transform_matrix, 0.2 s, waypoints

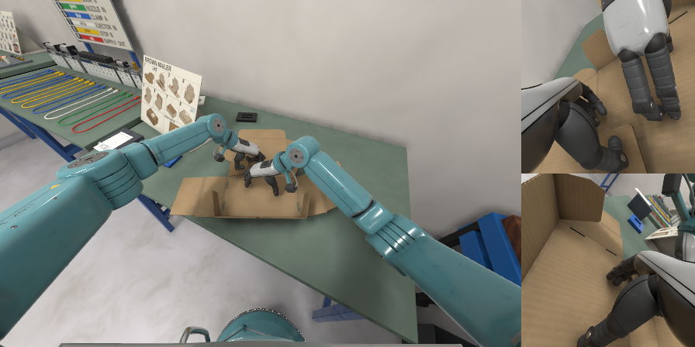R 529 -1 815, 1 1 -100, 38 92 2, 92, tips 15 -9 124, 21 99 126, 5 97 124. L 627 42 816, 0 0 -100, -33 94 0, 24, tips 16 -19 107, 17 -73 108, 6 -43 74. Base. Head 0 49. Camera 168 0 1301, 66 0 -75, 0 -100 0
right matrix: -0.925 0.380 0.014 0.529 0.381 0.925 0.012 -0.001 -0.009 0.016 -1.000 0.815; gripper: 0.092; thumb: 0.015 -0.009 0.124; index: 0.021 0.099 0.126; middle: 0.005 0.097 0.124
left matrix: -0.943 -0.333 -0.001 0.627 -0.333 0.943 0.002 0.042 0.000 0.002 -1.000 0.816; gripper: 0.024; thumb: 0.016 -0.019 0.107; index: 0.017 -0.073 0.108; middle: 0.006 -0.043 0.074
base: 0.000 0.000 0.000
head: 0.002 0.849

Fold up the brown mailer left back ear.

right matrix: -0.924 0.382 0.000 0.528 0.382 0.924 0.003 -0.004 0.001 0.002 -1.000 0.802; gripper: 0.088; thumb: 0.016 -0.005 0.125; middle: 0.004 0.098 0.125
left matrix: -0.943 -0.334 0.000 0.628 -0.334 0.943 0.002 0.046 -0.001 0.001 -1.000 0.820; gripper: 0.021; thumb: 0.016 -0.021 0.106; middle: 0.006 -0.044 0.075
